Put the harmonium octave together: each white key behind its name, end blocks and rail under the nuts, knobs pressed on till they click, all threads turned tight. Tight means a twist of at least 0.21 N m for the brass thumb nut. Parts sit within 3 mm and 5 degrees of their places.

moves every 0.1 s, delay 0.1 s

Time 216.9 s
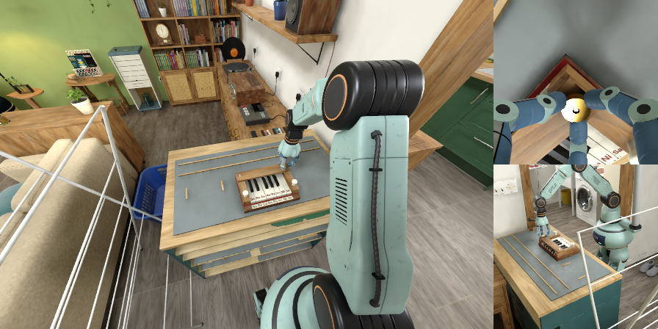C548 R546647384501600501543500410022t500481645i517507646m485512645e547530316 E486549

hold
hold
R500500500500510500500t500512494i477498489m513482490
R500500500500517501500i477499489m512482490
R500500500500512501500m512481490
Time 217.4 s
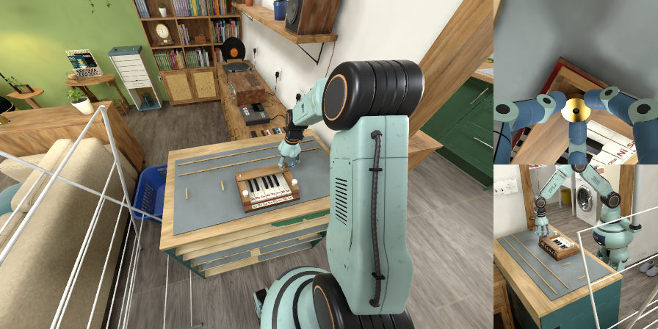C548 R546647384501600501525501403022t500481645i517507646m485511645e547530316 E486549

R499500501500505500500i478500490m512480489
Rt500514493i480496490m514479488
Rt500517491i482489489m516478486
Rt500513494i486491492m515485490
Rt500504498i495497497m504494497
Rt500499500i501501500m499500500
Rt500497500i502502500m496501500
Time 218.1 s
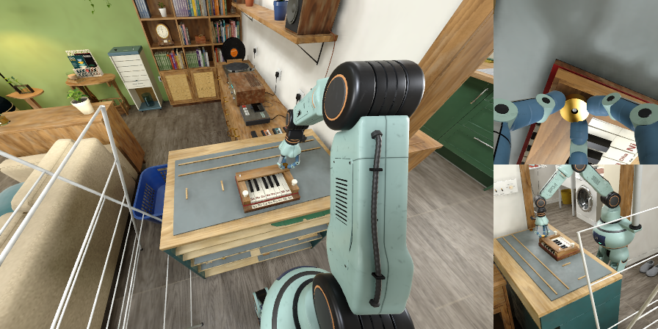C548 R546647384500600501514501401023t500480645i513513645m485513645e547530316 E486549

Rt500495500i503503500m495501500
Rt500491501i509503501m491502501
Rt500493501i511502501m492502501
Ri509500501m494501501
R501498500
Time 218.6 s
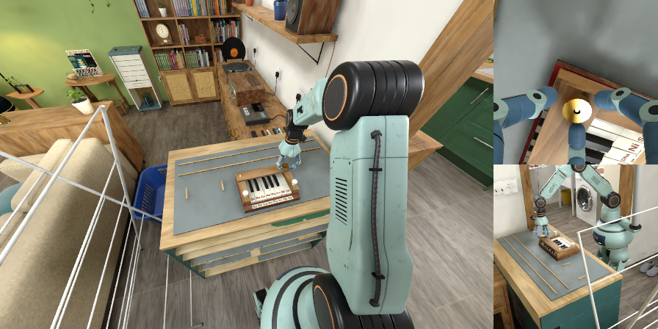C548 R546647385500600501514501401040t500472646i522517646m477515646e547530316 E486549

R507488500i501499500
R516479502500499500500
R529484504500490500500
R538493505500480500500
R536499505500470500500i500499500
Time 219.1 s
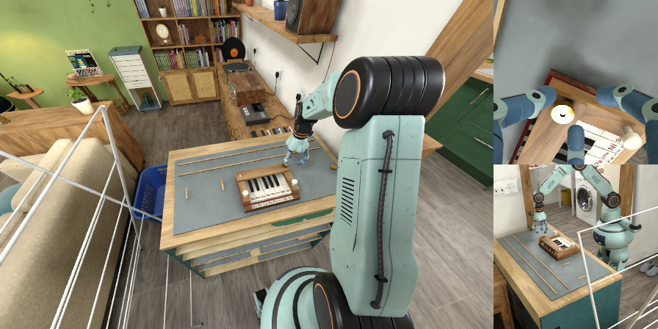C548 R554641386500600501520501402044t500470646i526516646m474515647e551528314 E486549

R530500504500463500500
R526500504500460500500
R524500503500459500500
R522500503500458500500
R520500503500459500500
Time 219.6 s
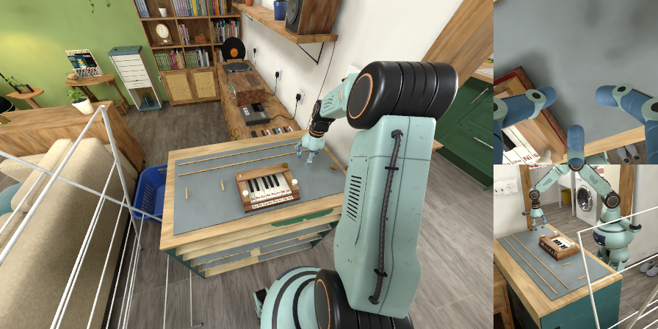C548 R571641388500600500582501442044t500470646i526515646m474515647e558530315 E486549

R520500503500458500500
R519500503500459500500
R519500503500459500500
R519500503500459500500
R518500502500459500500
